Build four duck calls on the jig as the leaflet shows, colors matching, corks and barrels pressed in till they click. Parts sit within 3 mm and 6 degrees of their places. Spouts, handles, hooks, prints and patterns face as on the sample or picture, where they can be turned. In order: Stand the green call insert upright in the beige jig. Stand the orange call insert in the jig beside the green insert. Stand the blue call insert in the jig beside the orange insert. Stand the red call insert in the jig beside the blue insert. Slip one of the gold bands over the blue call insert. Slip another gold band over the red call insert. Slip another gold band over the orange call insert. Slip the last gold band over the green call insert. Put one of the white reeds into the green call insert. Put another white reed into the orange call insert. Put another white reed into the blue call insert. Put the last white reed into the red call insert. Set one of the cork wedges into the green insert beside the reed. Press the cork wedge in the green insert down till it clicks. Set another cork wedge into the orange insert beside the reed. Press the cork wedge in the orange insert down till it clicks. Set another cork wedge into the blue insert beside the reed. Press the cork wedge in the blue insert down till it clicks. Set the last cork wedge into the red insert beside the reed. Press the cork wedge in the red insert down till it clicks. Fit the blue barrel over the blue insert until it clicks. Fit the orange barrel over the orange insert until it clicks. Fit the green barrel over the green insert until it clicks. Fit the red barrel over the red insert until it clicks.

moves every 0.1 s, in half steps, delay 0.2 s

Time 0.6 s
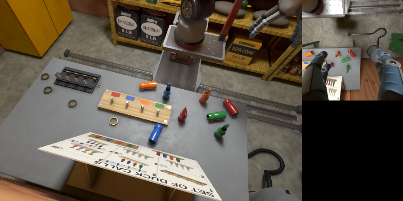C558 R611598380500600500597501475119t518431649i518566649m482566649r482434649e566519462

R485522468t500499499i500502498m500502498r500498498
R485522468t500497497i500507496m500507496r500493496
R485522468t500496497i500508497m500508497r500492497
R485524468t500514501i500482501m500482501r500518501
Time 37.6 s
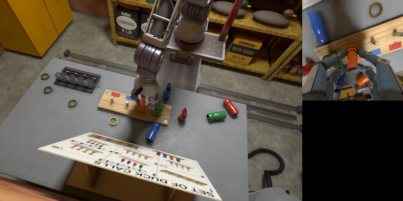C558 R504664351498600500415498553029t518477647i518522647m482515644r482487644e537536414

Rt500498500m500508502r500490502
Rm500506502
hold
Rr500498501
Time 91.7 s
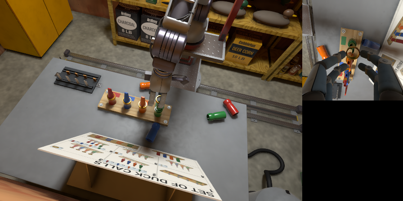C558 R513645343494600500494500400033t518477647i518526647m482522646r482478647e546532419

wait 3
R500516503
R500536503
R501556501
R500564500
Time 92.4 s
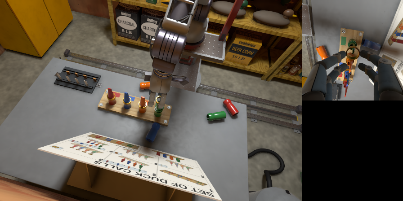C558 R513647343494600500494500400033t518477647i518526647m482522646r482478647e545532418

R500558500
R500540500
R501526501
R501520501t500501500
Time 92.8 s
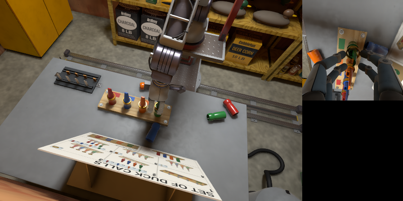C558 R513659343494600500494500400033t518477647i518526647m482522646r482478647e543535413

R500512500i500499500
Rt500499500i500501500
Rm500501500r500499500
Rt500499500i500501500m500502500r500498500
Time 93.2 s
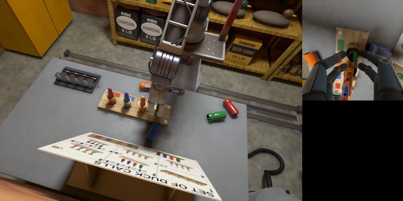C558 R514663344494600500494500400033t518477647i518526647m482522646r482478647e542537410

Rt500498500i500502500m500502500r500498500
Rt500496500i500503500m500504500r500495500
Rt500495500i500504500m500506500r500494500
Ri500502500
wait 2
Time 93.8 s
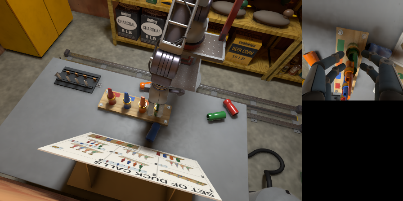C558 R514663344494600500494500400042t518472647i518530647m482527646r482473647e542537410

hold
R500482500
R496462501500498500500t500501500i500499500
R480432507500490500500
R458416516501480499500t500502500i500497500m500499501r500502500
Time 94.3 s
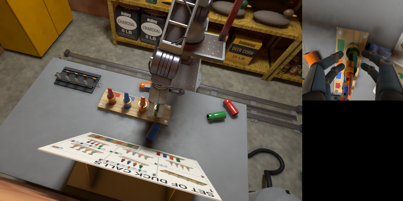C558 R514662344494600500494500400044t518471647i518530647m482529646r482471647e543536411

R426420526503464497500t500503499i500496499m500497500r500504499
R400444533506450497500t500505499i500493498m500494499r500506499
R384468539506442497500t500502500i500497500m500498500r500502500
R379486541506438497500t500501500i500498500m500497500r500502500
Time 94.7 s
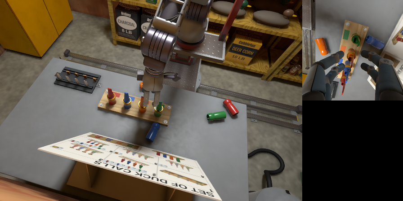C558 R505646347495600500509500400039t518473647i518528647m482528647r482472646e542532419

R376502541506438497500t500503499i500496499m500495499r500504499
R376512541504438496500t500503500i500498500m500498500r500502500
R376518541504438496500t500501500m500499500
R379524541504438496500t500502500i500496500m500496500r500503500
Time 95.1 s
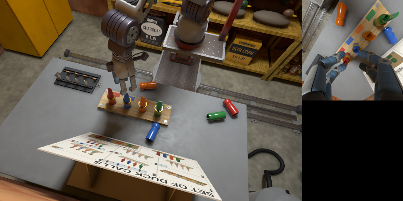C558 R480642355498600502550503414032t518476646i518523646m482524646r482476646e531534422

R380530540503438497500t500501501i500499501m500498501r500501501
R384538539503440497500t500504501i500497501m500496501r500503501
R397552535503448497500t500500501i500499500m500499500r500501500
R416562529502456496500t500504498i500493498m500494498r500506498
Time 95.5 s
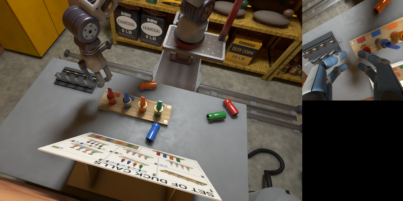C558 R454647364500600504583502444026t518478646i518520646m482521646r482479646e516542420

R448558517501472499500t500502500i500499500m500499500r500502500
R477544507500488500500t500503499i500497499m500497499r500502499
R496522501t500503499i500497499m500497499r500503499
R499508501t500499500i500501500m500501500r500500501
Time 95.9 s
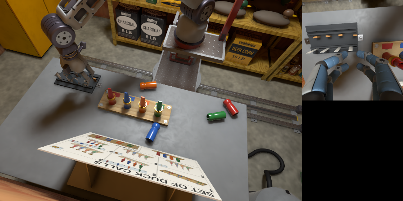C558 R436659371502600506596500473019t518482646i518516646m482517646r482482646e502552419

Rt500499501m500502501
Ri500503501
hold
hold
hold
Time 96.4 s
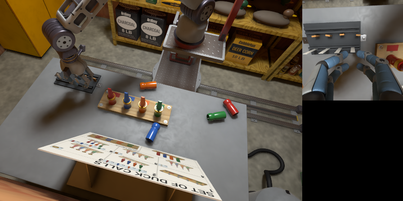C558 R435662371502600506597500474020t518482647i518518646m482518646r482482647e501554418

hold
R501508499500498500500
R501516499
R501520499
R500518500
R500512500
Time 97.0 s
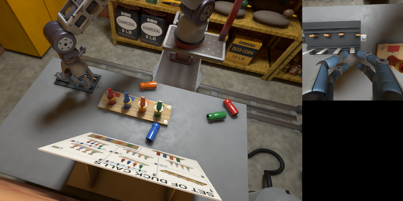C558 R436664371502600506597500475020t518482647i518518646m482518646r482482647e501554418

hold
hold
Rt500504500i500497500m500497500r500504500
Rt500505500i500496500m500495500r500505500
Ri500496500
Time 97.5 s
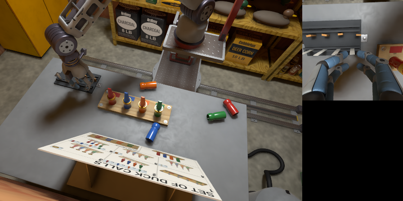C558 R436666371502600506597500475020t518482647i518518646m482518646r482482647e500555417

Ri500499500m500498500r500503499
Ri500498500m500499500r500501500
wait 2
R500482500
R503462500
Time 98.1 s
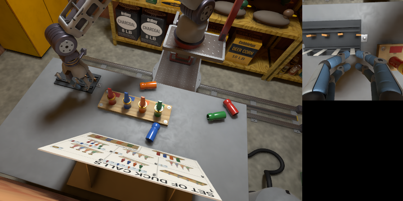C558 R436666371502600506597500475012t518487647i518514646m482513646r482487647e500555417

R517432495
R538412488499498501500
R568410477496498501500
R592428468493498501500i500498500
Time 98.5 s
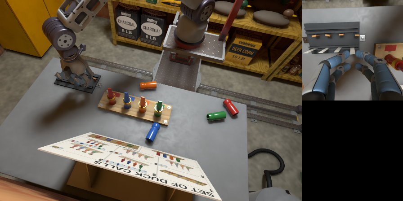C558 R437658370502600506597500475012t518487647i518514647m482513646r482487647e503552419

R611452462490498501500
R618470461490498501500t500501499
R621486459492498500500
R621492459493498501500
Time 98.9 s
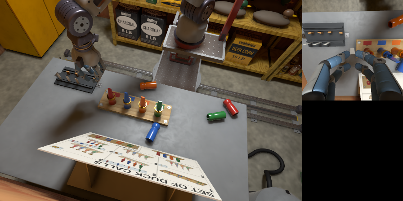C558 R455643364500600501597500476011t518487647i518514647m482513646r482487647e518539423

R620498457491498502500
R621502459490498501500
R621504459490498501500
R621504459490498501500i500498499
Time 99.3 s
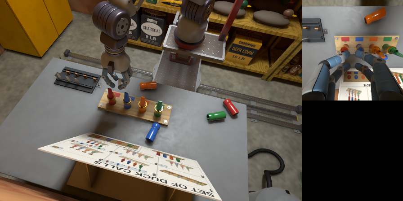C558 R481640355498600495597501478011t518487646i518513647m482513646r482487647e532532425

R617508460490498501500
R607510464492498500500
R578510473494498500500
R546512483494498500500t500502500
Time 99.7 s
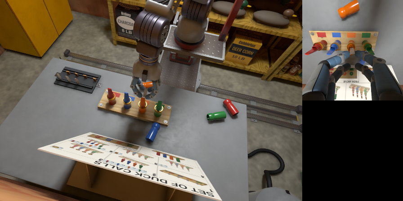C558 R506642346497599488598501479011t518487646i518513647m482513646r482487647e544529426

R520508493
hold
R500500500
R500500500
